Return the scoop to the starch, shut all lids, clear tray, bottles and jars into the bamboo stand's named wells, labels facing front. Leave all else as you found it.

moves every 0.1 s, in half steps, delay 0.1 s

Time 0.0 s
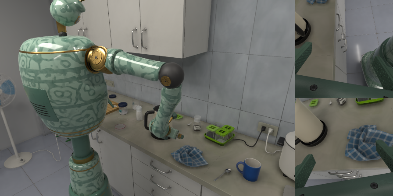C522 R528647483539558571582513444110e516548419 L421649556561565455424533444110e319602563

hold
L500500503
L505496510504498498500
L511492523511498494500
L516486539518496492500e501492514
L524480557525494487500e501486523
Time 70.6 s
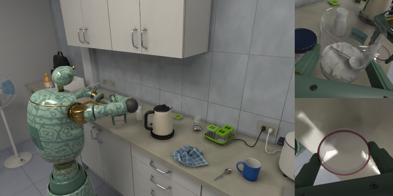C522 R435695600500600500593500538085e467628536 L410667644590539479478500403076e294669674

hold
hold
hold
hold
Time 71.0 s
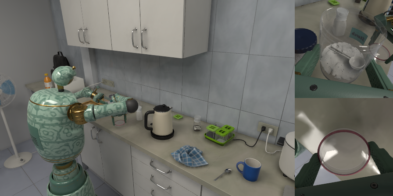C522 R435695600500600500593500538085e467628536 L410667644590539479478500403076e294669674

hold
hold
hold
R496480504500486500500
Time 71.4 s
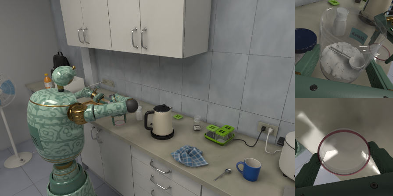C522 R435695600500600500593500538085e467628536 L410667644590539479478500403076e294669674

R491462510500470500500
R488454513500462500500
R488454511499462501500
R489454512500462500500
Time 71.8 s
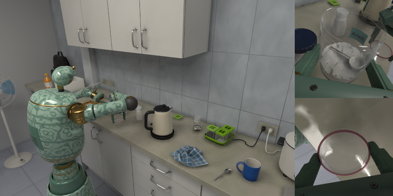C522 R434688602500600500583500556085e466622539 L410667644590539479478500403076e294669674

R489454512500462500500
R488454513500462500500
R487454512500462500500
R489454512500462500500
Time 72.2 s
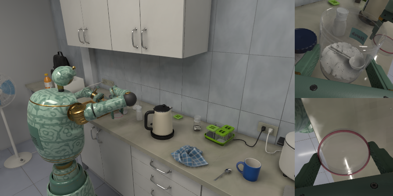C522 R432680604500600500566500575085e465618541 L410667644590539479478500403076e294669674

R489456512500464500500
R489456512500462500500
R489456512500462500500
R488454511500462500500
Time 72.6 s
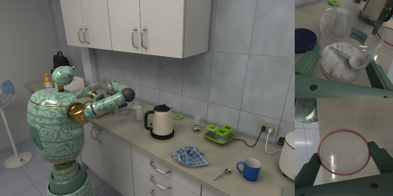C522 R429669608500600500539500592085e462610544 L410668644590539479478500403076e294669674

R487454512500462500500
R488454513500464500500
R489456512500462500500
R489456512500462500500
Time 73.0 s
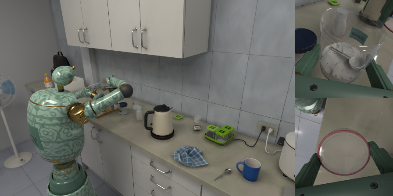C522 R427659610500600500513500599085e459604546 L410667644590539480478500403076e294669674

R488456511500462500500
R488454511500462500500
R488456511500464500500
R489454512500462500500
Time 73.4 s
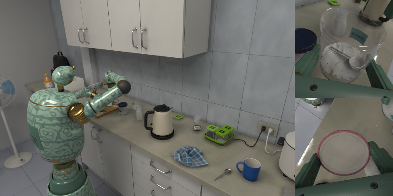C522 R424650613500600500484500599085e455598548 L410667644590539479478500403076e294669674

R489454512500462500500
R488454513500462500500
R487456512500464500500
R488456511500464500500
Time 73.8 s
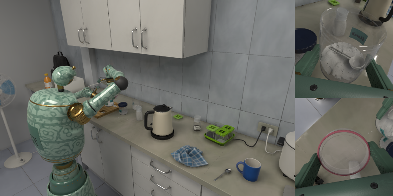C522 R422641616500600500458500591085e450592550 L410667644590539480478500403076e294669674

R491458510500464500500
R495474506500476500500
R496490502
hold
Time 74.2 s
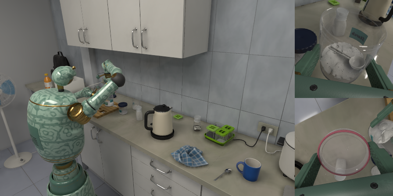C522 R420634617500600500440500580085e447589551 L410667644590539479478500403076e294669674

hold
hold
hold
R501500499
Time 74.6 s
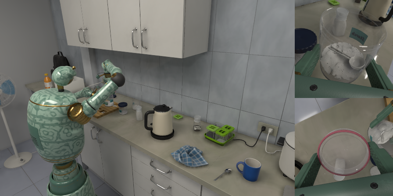C522 R420634617500600500440500580085e447589551 L410667644590539479478500403076e294669674

hold
R500500497
hold
hold
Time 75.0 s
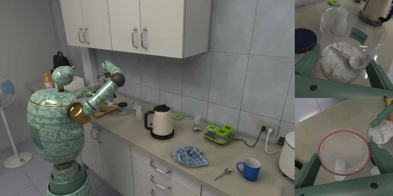C522 R420634617500600500440500580085e448589551 L410667644590539479478500403076e294669674

hold
hold
hold
hold
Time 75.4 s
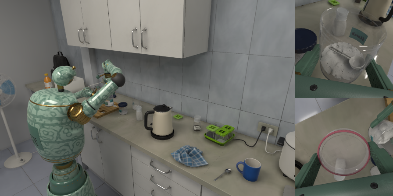C522 R420634617500600500440500580085e448589551 L410667644590539479478500403076e294669674

hold
hold
hold
hold
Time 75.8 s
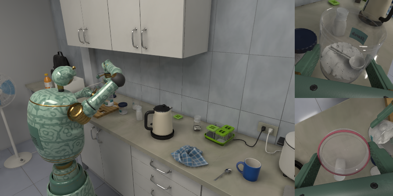C522 R420634617500600500440500580085e448589551 L410667644590539479478500403076e294669674

hold
hold
hold
hold
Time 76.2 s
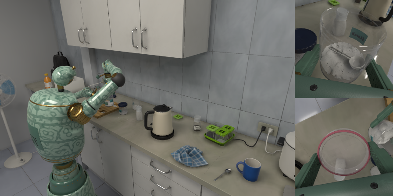C522 R420634617500600500440500580085e448589551 L410667644590539479478500403076e294669674

hold
hold
hold
hold
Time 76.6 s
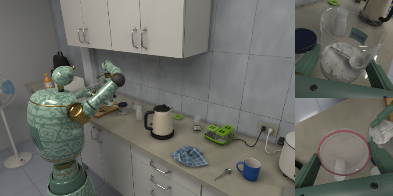C522 R420634617500600500440500580085e448589551 L410667644590539479478500403076e294669674

hold
hold
hold
hold
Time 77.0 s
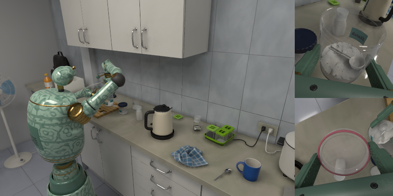C522 R420634617500600500440500580085e448589551 L410667644590539479478500403076e294669674

hold
hold
hold
hold
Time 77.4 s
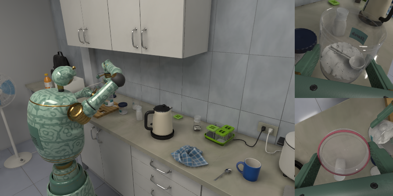C522 R420634617500600500440500580085e448589551 L410667644590539479478500403076e294669674

hold
hold
hold
hold
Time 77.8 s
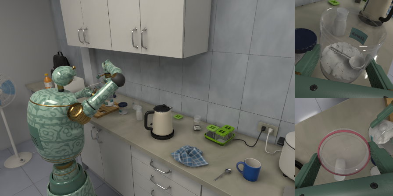C522 R420634617500600500440500580085e448589551 L410667644590539479478500403076e294669674

hold
hold
hold
hold
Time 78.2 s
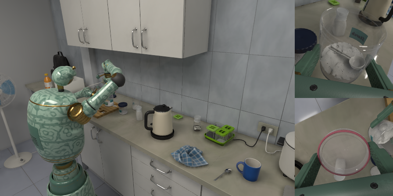C522 R420634617500600500440500580085e448589551 L410667644590539479478500403076e294669674

hold
hold
hold
hold
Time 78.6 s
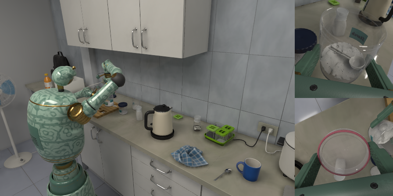C522 R420634617500600500440500580085e448589551 L410667644590539479478500403076e294669674

hold
hold
hold
hold
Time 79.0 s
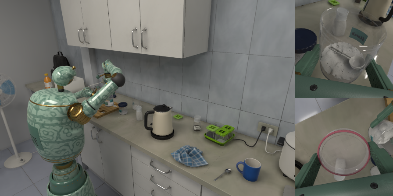C522 R420634617500600500440500580085e448589551 L410667644590539479478500403076e294669674

hold
hold
hold
hold
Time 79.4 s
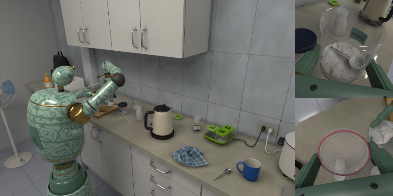C522 R420634617500600500440500580085e448589551 L410667644590539479478500403076e294669674

hold
hold
hold
hold
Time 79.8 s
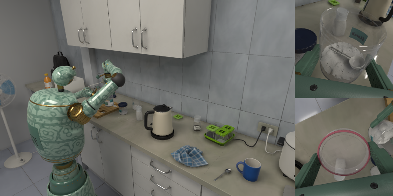C522 R420634617500600500440500580085e448589551 L410667644590539479478500403076e294669674

hold
hold
hold
hold
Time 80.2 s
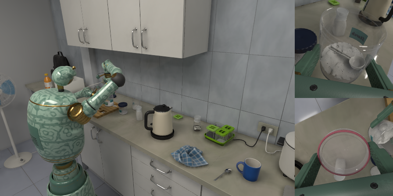C522 R420634617500600500440500580085e448589551 L410667644590539479478500403076e294669674

hold
hold
hold
hold
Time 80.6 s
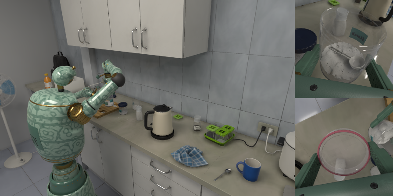C522 R420634617500600500440500580085e448589551 L410667644590539479478500403076e294669674

hold
hold
hold
hold
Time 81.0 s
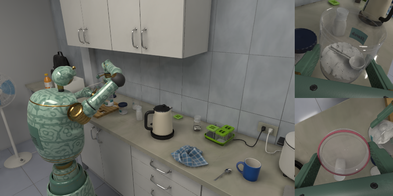C522 R420634617500600500440500580085e448589551 L410667644590539479478500403076e294669674

hold
hold
hold
hold
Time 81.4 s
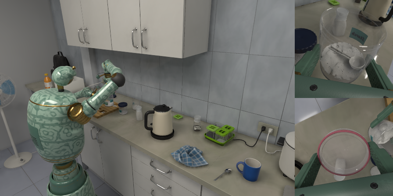C522 R420634617500600500440500580085e448589551 L410667644590539479478500403076e294669674

hold
hold
hold
hold
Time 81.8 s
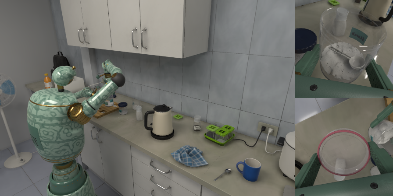C522 R420634617500600500440500580085e448589551 L410667644590539479478500403076e294669674

hold
hold
hold
hold
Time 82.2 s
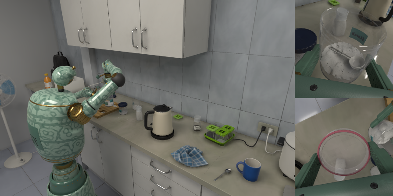C522 R420634617500600500440500580085e448589551 L410667644590539479478500403076e294669674

hold
hold
hold
hold
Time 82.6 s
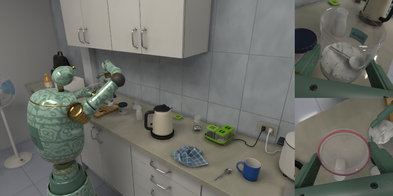C522 R420634617500600500440500580085e448589551 L410667644590539479478500403076e294669674

hold
hold
hold
R482510532505500494500
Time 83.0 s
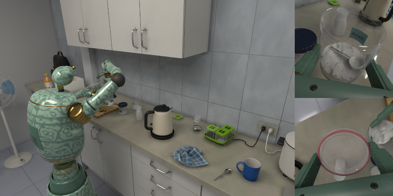C522 R420634617500600500440500580085e448589551 L410667644590539479478500403076e294669674

R464520567511500488500
R457526585511500485500
R457526585513500485500
R458526580513500485500
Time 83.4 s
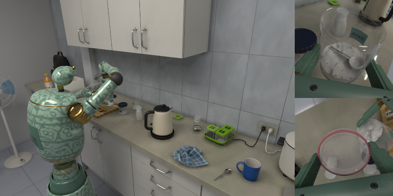C522 R414638631508600505440501580085e439590565 L410668645590539480478500403076e294669674

R460524574513500485500
R474526550
R491528522
R504524504503500500500
